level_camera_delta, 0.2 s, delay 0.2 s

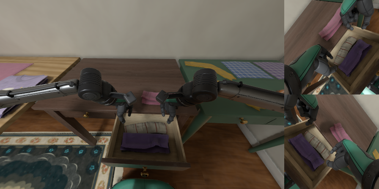R 99 363 213, -1 96 -27, -31 26 92, 16, tips 15 25 124, 15 68 125, 7 43 74, -10 40 66, -22 39 60. L -72 361 214, -1 96 -27, -42 -25 -87, 16, tips 15 -25 124, 15 -69 125, 7 -43 74, -10 -41 66, -21 -39 60. Base. Head 3 32. Camera 1195, -1 72 69, 100 1 0

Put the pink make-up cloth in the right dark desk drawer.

R507493513500500500507t500494500i500506500m500500500r500500500l500500500 L509493514501500500507t500506500i500495500m500500500r500500500l500500500 B500500500
